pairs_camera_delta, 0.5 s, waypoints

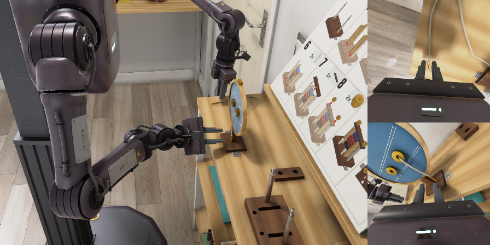R 110 42 1191, 84 0 55, 8 99 -14, 21. L 140 -107 1419, -6 80 59, 33 57 -75, 16. Base. Camera 809, 1 -80 -60

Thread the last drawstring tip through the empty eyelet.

R: position x=+0 y=+0 z=+0 rotation rx=+0.1 ry=+0.1 rz=-0.1 | L: position x=-1 y=+24 z=+18 rotation rx=-0.1 ry=+0.3 rz=+0.3 | base forward=+0 left=+0 turn_left=+0.0
